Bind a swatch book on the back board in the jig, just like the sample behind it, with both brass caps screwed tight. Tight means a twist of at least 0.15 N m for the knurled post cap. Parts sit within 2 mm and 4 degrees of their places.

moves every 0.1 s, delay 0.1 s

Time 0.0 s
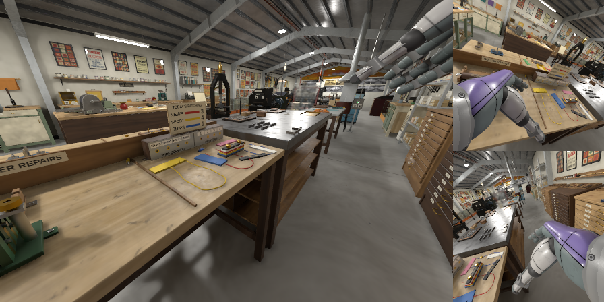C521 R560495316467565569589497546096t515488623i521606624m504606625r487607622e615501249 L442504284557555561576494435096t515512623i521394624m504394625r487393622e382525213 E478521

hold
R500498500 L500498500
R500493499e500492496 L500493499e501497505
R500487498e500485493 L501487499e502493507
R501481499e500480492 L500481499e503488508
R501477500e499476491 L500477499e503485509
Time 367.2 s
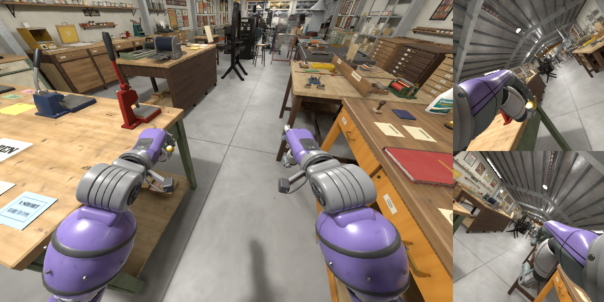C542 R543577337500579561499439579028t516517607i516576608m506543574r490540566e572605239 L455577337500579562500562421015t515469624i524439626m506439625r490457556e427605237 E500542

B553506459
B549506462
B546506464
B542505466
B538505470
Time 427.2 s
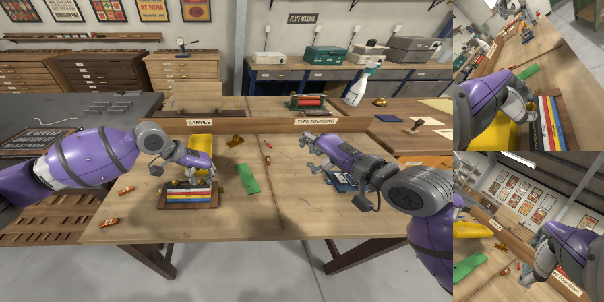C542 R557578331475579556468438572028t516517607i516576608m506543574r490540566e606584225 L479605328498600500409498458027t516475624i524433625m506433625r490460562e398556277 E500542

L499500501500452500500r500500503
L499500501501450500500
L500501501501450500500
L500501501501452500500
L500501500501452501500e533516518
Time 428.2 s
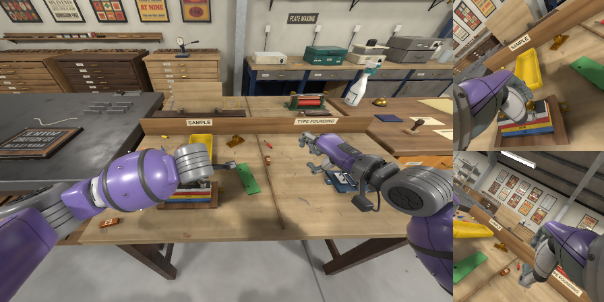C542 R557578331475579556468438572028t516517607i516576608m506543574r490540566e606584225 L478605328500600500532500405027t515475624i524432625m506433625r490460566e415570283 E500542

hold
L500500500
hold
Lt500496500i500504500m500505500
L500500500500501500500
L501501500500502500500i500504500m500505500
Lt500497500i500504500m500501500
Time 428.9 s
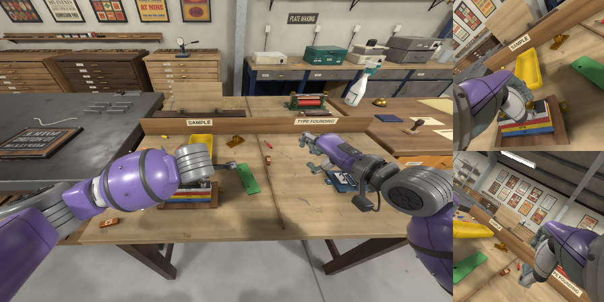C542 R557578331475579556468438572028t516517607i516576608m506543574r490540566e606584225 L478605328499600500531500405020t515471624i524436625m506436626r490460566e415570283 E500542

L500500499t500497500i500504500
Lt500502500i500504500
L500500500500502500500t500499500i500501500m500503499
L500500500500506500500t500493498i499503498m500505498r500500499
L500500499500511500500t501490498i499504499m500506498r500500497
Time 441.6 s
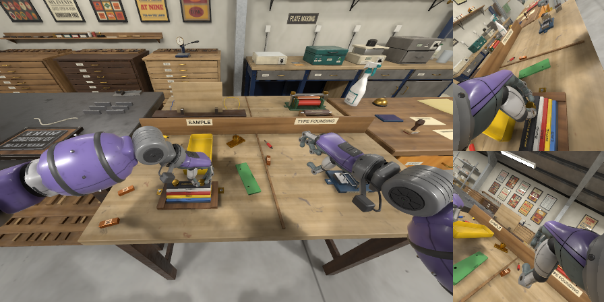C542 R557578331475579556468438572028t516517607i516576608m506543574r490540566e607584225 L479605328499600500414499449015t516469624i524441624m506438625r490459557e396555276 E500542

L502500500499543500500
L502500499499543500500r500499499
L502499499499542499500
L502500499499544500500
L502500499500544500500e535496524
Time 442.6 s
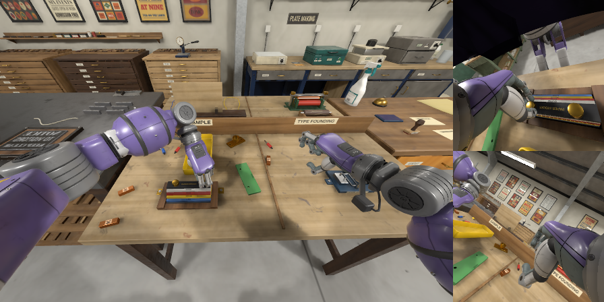C542 R557578331475579556468438572028t516517607i516576608m506543574r490540566e607584225 L478605328500600500447500584015t517470624i524440624m506439625r490457556e424554295 E500542

L502500498500506501500
hold
hold
L503500499500499501500t497490497m500503498
L503500499500497501500t499497499i500501499m500501499
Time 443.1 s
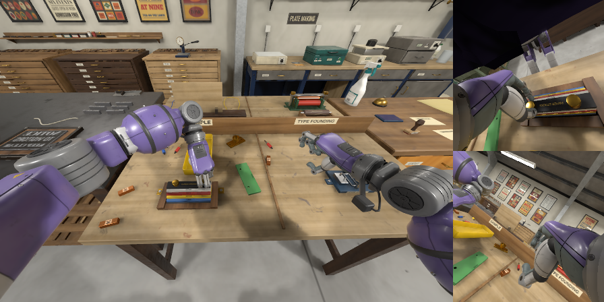C542 R557578331475579556468438572028t516517607i516576608m506543574r490540566e607584225 L478605328500600500458500591015t517470624i524440625m506439625r490457556e427553296 E500542

L502500498500487500500t500501500i500499500m500499500
L502500498499476500500t500501500i500499500m500499500e480502492
L502499499500463501500t499501499i500498500m500498500
L501499499500452501500t500501499i500497500m500497500
L500500499500447500500t500503499i500494500m500494500r500501502e457504473
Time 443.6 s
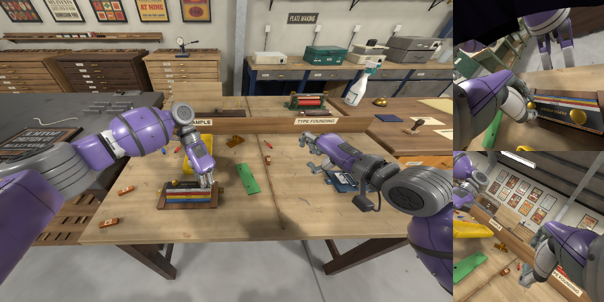C542 R557578331475579556468438572028t516517607i516576608m506543574r490540566e606584225 L479605328499600500429499570021t517474625i524438625m506437625r490457556e418554292 E500542

L500500499500446500500t499502500r500501505
L500501499501448500500i500496501m500496501r500501505
L499501500501451500500t499500501r500501506
L499501500500459499500i500499500r500501505
L500500500500471499500t499499500m501500500r500501504
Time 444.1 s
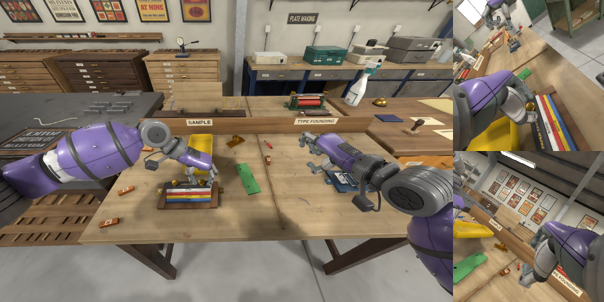C542 R557578331475579556468438572028t516517607i516576608m506543574r490540566e607584225 L479605328498600500402498479030t516476624i524431626m506431625r490459561e399554279 E500542

L500501500500484500500e495497496
L500500500501495500500r500500501
Lr500500501
hold
hold
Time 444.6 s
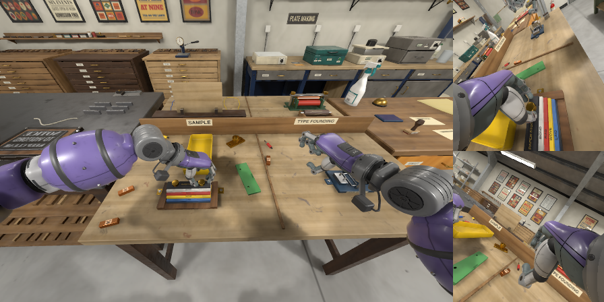C542 R557578331475579556468438572028t516517607i516576608m506543574r490540566e606584225 L479605328499600500412500453029t515475624i524431625m507431625r490460566e396554276 E500542

hold
L500501500
L500501499499500500500
L500501499
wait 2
L499502501501499500500t500498500i500501500m500503500
L499503502t500495500i500504500m500505500
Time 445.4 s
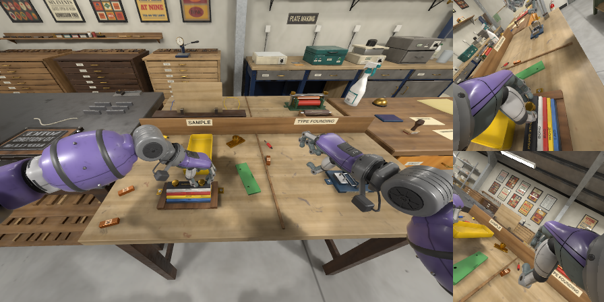C542 R557578331475579556468438572028t516517607i516576608m506543574r490540566e606584225 L479605328499600499412499453029t515475624i524431625m507431625r490460566e396554276 E500542

Lm500505500
Lt500495500i500504500m500505500
Lt500495500i500505500m500505500
L500503500500500499500t500494500m500505500
L500503500t500499499i500505500m500500499
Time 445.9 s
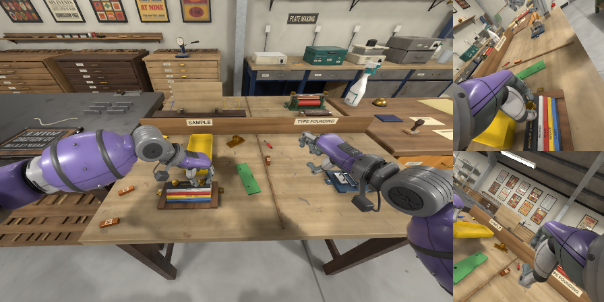C542 R557578331475579556468438572028t516517607i516576608m506543574r490540566e606584225 L478606328499600500412499453020t515472625i524436625m507438626r490460566e396554276 E500542

Li500505500
Lt500497499i500501500m500502499
Lt501482496i498505498m499509498r500500499
Lt503468489i497511495m499514494r500500497
Lt504460482i497517493m499518491
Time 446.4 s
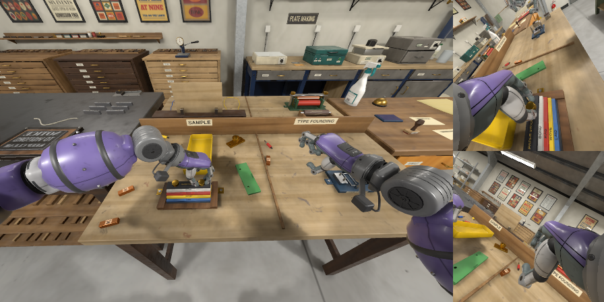C542 R557578331475579556468438572028t516517607i516576608m506543574r490540566e606584225 L478606329500600500412500453017t515472624i524440625m507439625r490460566e396554276 E500542

Lm499518490r500500497
Li497517493r500500497
L500502500500501500500m497519490
L500502500500506500500i496516493r500500497
L501502500500512500500
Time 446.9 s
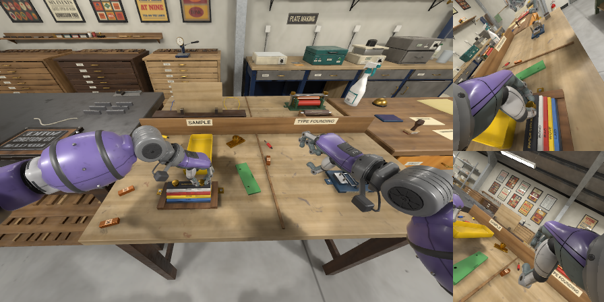C542 R557578331475579556468438572028t516517607i516576608m506543574r490540566e606584225 L478606328500600500412500453014t516469624i524441625m509439625r490460561e396554276 E500542

L500502500500515500500r500499497
L500502500500515500500
L500502500500509500500
Lm495520490r500499498
hold
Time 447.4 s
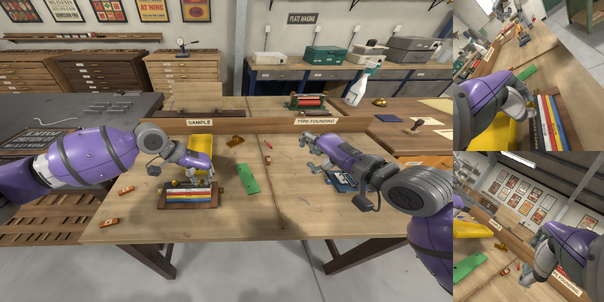C542 R557578331475579556468438572028t516517607i516576608m506543574r490540566e606584225 L478606328500600500404500473014t516470625i523441625m510439625r490459557e398554277 E500542

hold
L500502500500507500500
L500502500500513500500
L500502500500515500500
L500502500500514500500
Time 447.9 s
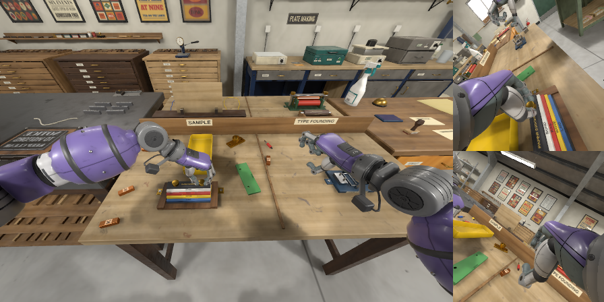C542 R557578331475579556468438572028t516517607i516576608m506543574r490540566e606584225 L478606328500600500402500482014t516470625i523441625m509440625r490458556e399554278 E500542

L500502500500509500500
Li498515493m496520489r500499500
hold
hold
L502502501500507499500t504464483i496516494m505512494
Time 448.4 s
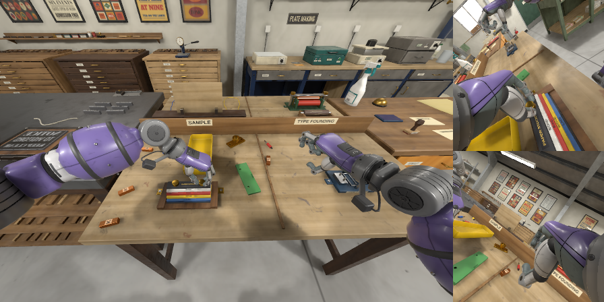C542 R557578331475579556468438572028t516517607i516576608m506543574r490540566e607584225 L478606328500600500400500496011t516468624i524441625m501444623r490457556e401555280 E500542

L502502500500513500500
L502502500500515500500
L502502499499514500500t500464483i497519492m500516492e509499508
L501502498499509500500
L501502498500504500500
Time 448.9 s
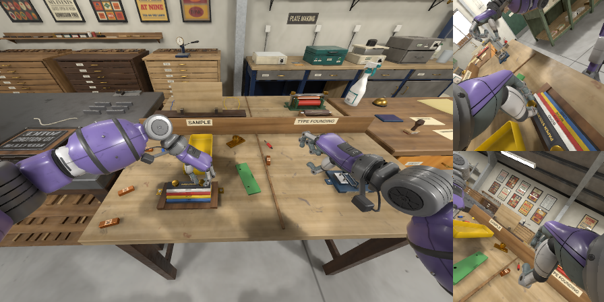C542 R557578331475579556468438572028t516517607i516576608m506543574r490540566e607584225 L478606329500600500401500515013t519468624i525439625m505442624r490457556e404555283 E500542

Li495517493m502514492
hold
L502502499499501500500
L502502498499507500500t499464483
L501502498500513500500
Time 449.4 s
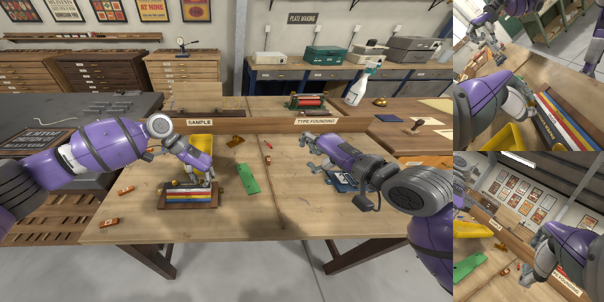C542 R557578331475579556468438572028t516517607i516576608m506543574r490540566e607584225 L478606329500600500402500519012t518468624i526440625m506442624r490457556e405555283 E500542

L501502498500515500500
L501502498500514500500
L501502498499509500500
hold
hold
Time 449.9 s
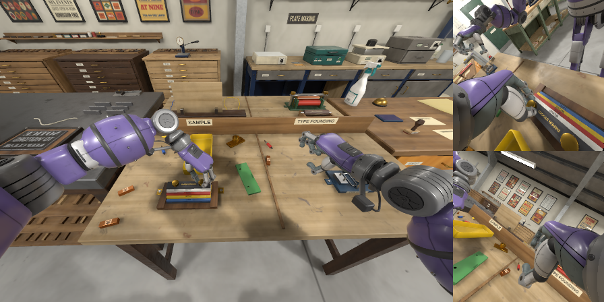C542 R557578331475579556468438572028t516517607i516576608m506543574r490540566e606584225 L478606329501600500408501539012t517468624i526440625m506441624r490457556e409555286 E500542

L501502498500507501500
L501502498500513501500
L501502498499515500500
L501502498499515500500t499465483
L501502498500510500500
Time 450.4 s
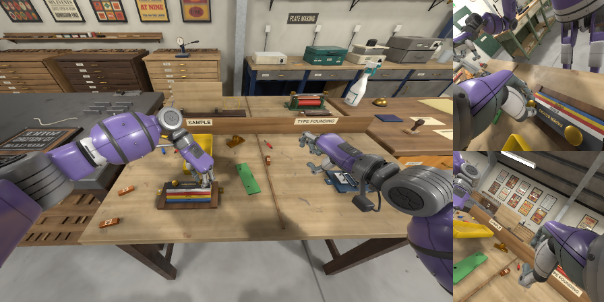C542 R557578331475579556468438572028t516517607i516576608m506543574r490540566e606584225 L478606329500600500415500553013t517468624i526440625m506441624r490457556e413555289 E500542

hold
hold
L501501498500499501500t499472489i496514495m499512494
L501501498499497501500t499490497i498505498m500504498
L501500499499488500500t501500500i500499500m500499500e489498494
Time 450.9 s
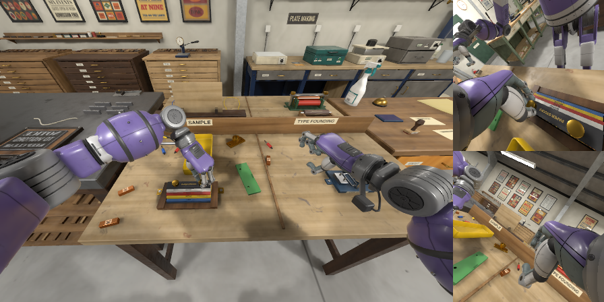C542 R557578331475579556468438572028t516517607i516576608m506543574r490540566e607584225 L478606329500600501419500559013t516469624i526441625m506441624r490457556e414555290 E500542

L501500499500476500500t501501500i500498500
L501499499500465500500t501501500i500497500m500498500
L500499499500457500500t501501499i500497500m500498500
L500499500501454500500t501503499i500494500m500494500r500501502
L500499500501455499500t501505499i499494500m501492500r500501505e476493480
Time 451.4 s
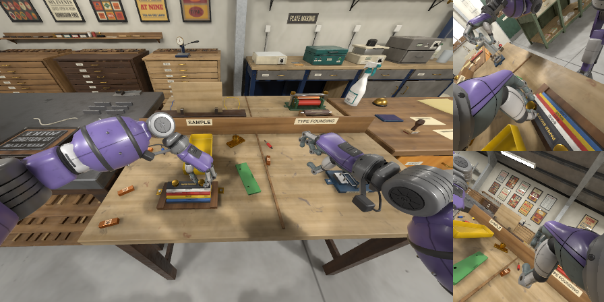C542 R557578331475579556468438572028t516517607i516576608m506543574r490540566e607584225 L478605328499600500401499512020t515473625i526438625m506439625r490457556e404555282 E500542

L500500500500462498500t500503500m501494500r500503506
L500500500500471499500r500502506
L500501500500484499500t499499501i499499501m500499501r500501505
hold
L500500500500499500500i499500500r500500502
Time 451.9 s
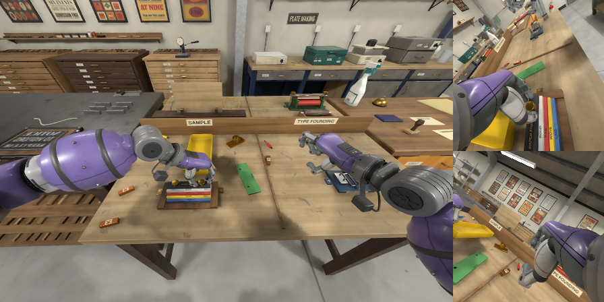C542 R557578331475579556468438572028t516517607i516576608m506543574r490540566e606584225 L478605328500600500412500453030t516476624i525431625m506431625r490460564e396553276 E500542

hold
hold
L500501500t500496500i500503500m500503500
L499502499499501500500t500494500i500504500m500506500
L499502499t500494500i500505500
L500502500t500494500i500505500m500506500
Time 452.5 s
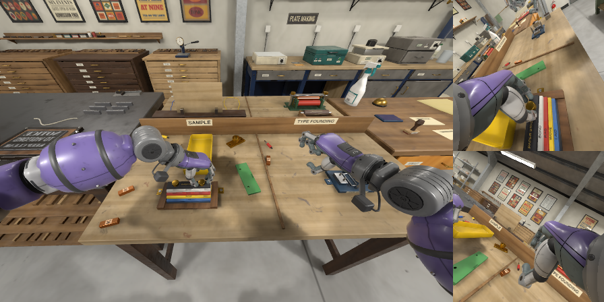C542 R557578331475579556468438572028t516517607i516576608m506543574r490540566e606584225 L478606328500600500412500453024t515473625i524434625m506434626r490460566e396553276 E500542

Lt500493499i500505500m500506499
Lt500495499i500505500m500501499
Lt500498499i500503500
Lt502483495i499506498m500508497r500500499
Lt503470489i498512495m499515494r500500497
Lt505460481i497517492m499519491
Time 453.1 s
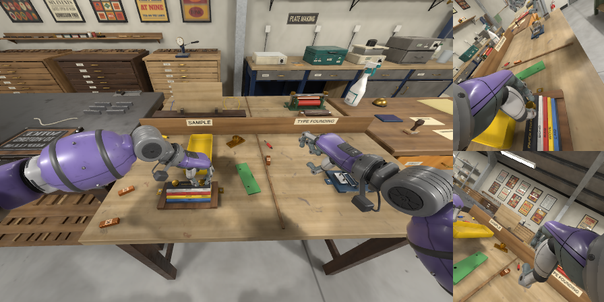C542 R557578331475579556468438572028t516517607i516576608m506543574r490540566e606584225 L478606328500600500412500453016t515470625i524440625m507438625r490460565e396553276 E500542

Lr500500497
Lr500500497
Lt504462482m498519491
Lr500500497
L501502500500501500500
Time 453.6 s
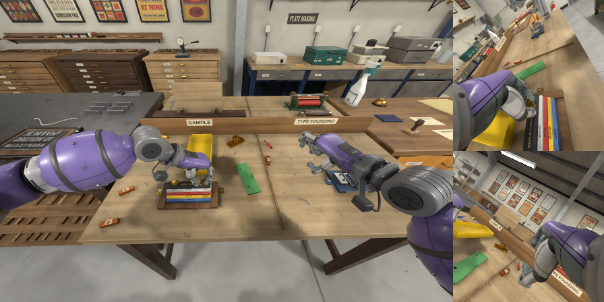C542 R557578331475579556468438572028t516517607i516576608m506543574r490540566e606584225 L478606328500600500412500453014t516469625i525441625m509438625r490460560e396553276 E500542

L500502500500506500500i496515494r500499497
L500501499500512500500
L500502499500515500500
L500502499500515500500r500499499
L500501499500509500500
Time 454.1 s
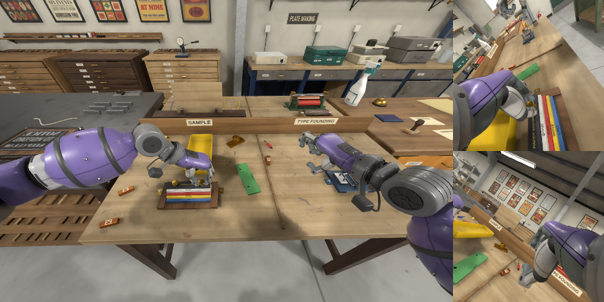C542 R557578331475579556468438572028t516517607i516576608m506543574r490540566e606584225 L478606328500600500405500469014t517469625i524441625m510438625r490459557e397553277 E500542

hold
Lr499499499
hold
L501502499500502500500
L501502499500507500500
L500501499499512500500
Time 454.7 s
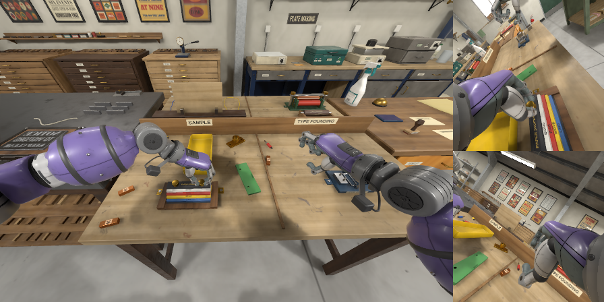C542 R557578331475579556468438572028t516517607i516576608m506543574r490540566e606584225 L478606328500600500403500476014t517469625i524441625m510439625r489457556e398554278 E500542

L500502499499515500500
L500502499500514500500
L500501499500509500500
hold
Li497515494m495520490
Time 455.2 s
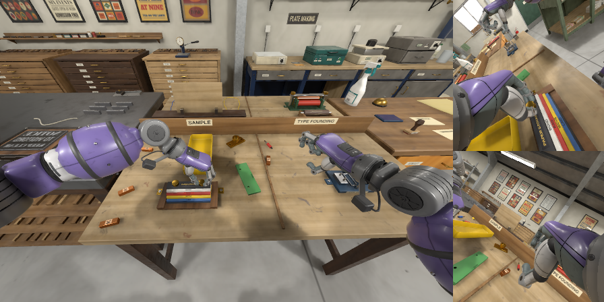C542 R557578331475579556468438572028t516517607i516576608m506543574r490540566e606584225 L478606328500600500400500496014t518469625i524441625m510439625r489457556e400554280 E500542

L500501499500501500500
hold
Lm500518491
L501501501500501500500e500497502
L501501501500506500500
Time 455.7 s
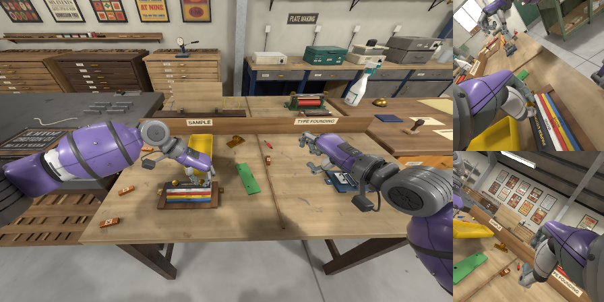C542 R557578331475579556468438572028t516517607i516576608m506543574r490540566e606584225 L478606328500600500400500497013t517468625i524442625m505439625r489457556e401554280 E500542

L501501500500512500500
L501501500500515500500t501463482i497513495
L501501500500514500500
L501501500500509499500
Lt498463482i497514494
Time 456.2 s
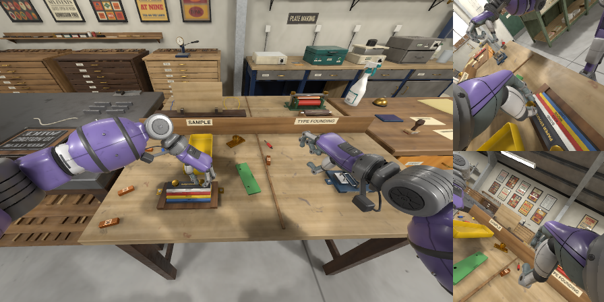C542 R557578331475579556468438572028t516517607i516576608m506543574r490540566e607584225 L478605328500600500402500517012t519468624i524441625m506440625r489457556e404554283 E500542

hold
hold
L501501500500500501500t497480493i498507497m500509496
L501500500500497501500t500499500i500499500m500501500
L501500500500487500500t500501500m500499500
L501499500500477500500t500501500i500499500m500498500
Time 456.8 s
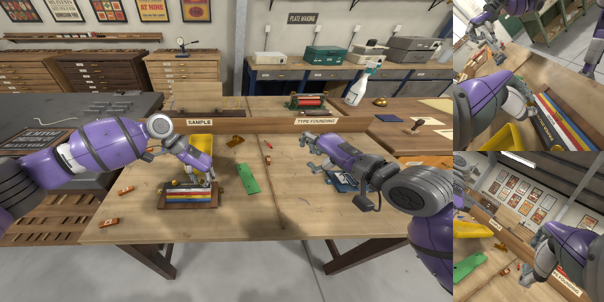C542 R557578331475579556468438572028t516517607i516576608m506543574r490540566e607584225 L478605328499600500401499516014t519469625i525441625m506439625r489457556e404554283 E500542

L500499500500471500500t500500499i500498500m500498500
L500499500500468499500t500501499i500497500m500497500e484493487
L500499500500470499500t499506499i500492500m500493499r500501504
L500499500501475500500t497506500i499493501m500494500r500501505
L500500500500485500500t497503500m500497500r501501505
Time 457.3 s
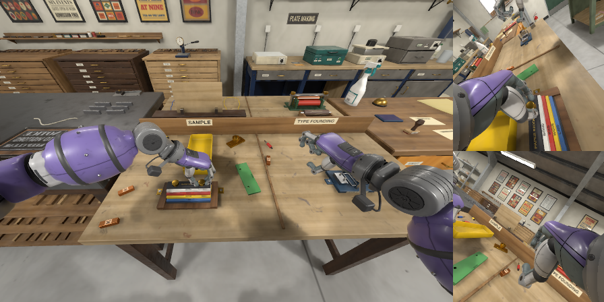C542 R557578331475579556468438572028t516517607i516576608m506543574r490540566e607584225 L478605328500600500406500465023t519473624i525436625m506434625r489457556e397552277 E500542

Lr501501505
L500500500500499500500r500501505
Lt499499500r500501504
hold
Lt499498500i500505499m500503500
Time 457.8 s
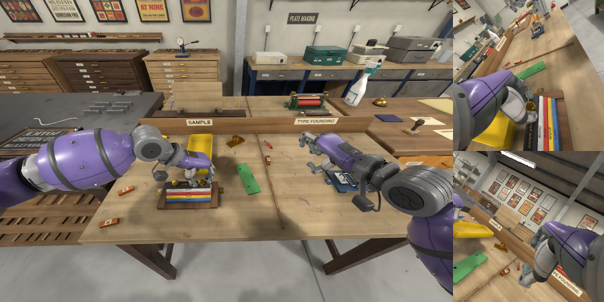C542 R557578331475579556468438572028t516517607i516576608m506543574r490540566e606584225 L478605328500600500412500453030t516476624i524431626m506431625r490459565e395552276 E500542

L500502501t500496500i500507499m500505500
L499503501t500496500i500506500m500505500
L499503500t500496500i500504500m500505500
Lt500496500i500504500m500505500
Lt500496500i500506500m500505500
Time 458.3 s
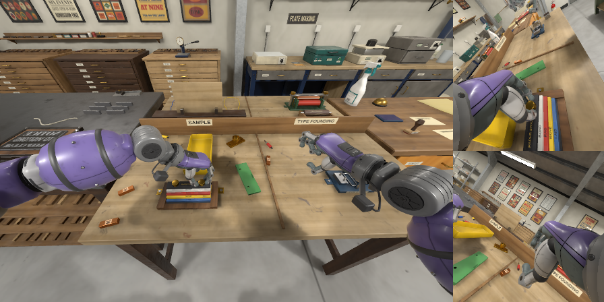C542 R557578331475579556468438572028t516517607i516576608m506543574r490540566e606584225 L478606328500600500412500453020t515472624i524438626m506437625r490460566e395552276 E500542

L500502500t500494499i499503499m500503499
Lt502480493i498509496m500509495r500500498
Lt504467486i497515494m499514492r500500497
Lt504464483i497517493m499516491
Li497518493m499518492r500500497
